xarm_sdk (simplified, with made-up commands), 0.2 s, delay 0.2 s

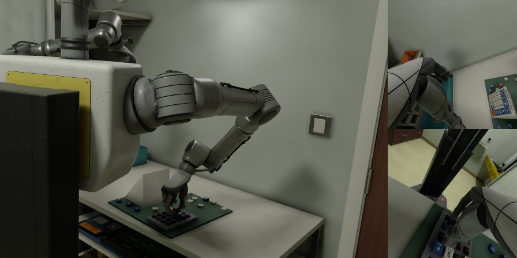R 465 -119 61, 0 -1 -100, -90 44 0, 5, tips 17 36 123, 19 66 124, 7 49 69, -11 45 62. L 590 159 493, 0 0 -100, -100 0 0, 104, tips 9 10 133, 25 -112 135, 6 -113 135, -11 -113 131. Base. Camera -667 -537 621, 93 30 -20, 32 -94 7
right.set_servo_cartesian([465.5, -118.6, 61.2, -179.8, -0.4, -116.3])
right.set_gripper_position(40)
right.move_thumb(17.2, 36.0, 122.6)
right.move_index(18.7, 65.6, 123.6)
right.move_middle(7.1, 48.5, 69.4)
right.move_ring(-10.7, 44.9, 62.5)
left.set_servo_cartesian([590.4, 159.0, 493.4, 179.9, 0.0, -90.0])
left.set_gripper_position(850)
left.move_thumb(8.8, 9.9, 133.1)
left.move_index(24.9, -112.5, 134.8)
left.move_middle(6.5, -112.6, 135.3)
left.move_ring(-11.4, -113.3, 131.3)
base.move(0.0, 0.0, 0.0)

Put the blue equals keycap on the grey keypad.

right.set_servo_cartesian([460.6, -116.9, 54.3, -180.2, 0.0, -118.7])
right.set_gripper_position(0)
right.move_thumb(17.2, 41.7, 120.2)
right.move_index(18.7, 61.1, 121.2)
right.move_middle(7.1, 48.5, 69.3)
right.move_ring(-10.7, 44.7, 62.8)
left.set_servo_cartesian([590.6, 159.3, 493.2, 179.8, 0.0, -90.0])
